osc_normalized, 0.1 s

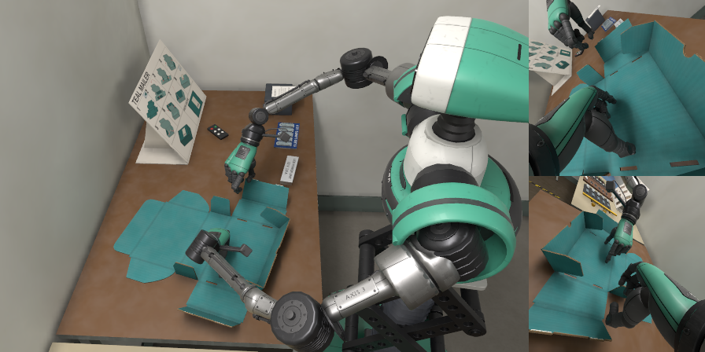R 497 -157 96, 3 10 -99, 31 94 11, 22, tips 16 21 106, 17 72 107, 6 44 74, -10 40 66, -22 39 60. L 510 51 20, 0 -1 -100, -8 100 -1, 63, tips 18 8 123, 15 -96 126, 6 -44 75, -10 -40 66, -21 -39 60. Base. Camera 239 693 1028, 16 -69 -71, -98 -20 -2

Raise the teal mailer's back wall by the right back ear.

[0.124, 0.043, -0.003, -0.007, -0.012, 0.052, 0.59, 0.000, 0.015, -0.009, 0.000, -0.027, -0.007, 0.000, 0.000, 0.000, 0.000, 0.000, 0.000, -0.005, 0.000, -0.007, -0.062, -0.026, 0.005, 0.003, 0.004, 0.020, -0.39, -0.013, 0.013, 0.001, -0.001, -0.043, -0.014, 0.000, 0.000, 0.000, 0.000, 0.000, 0.000, 0.000, 0.000, 0.000, 0.000, 0.000, 0.000]
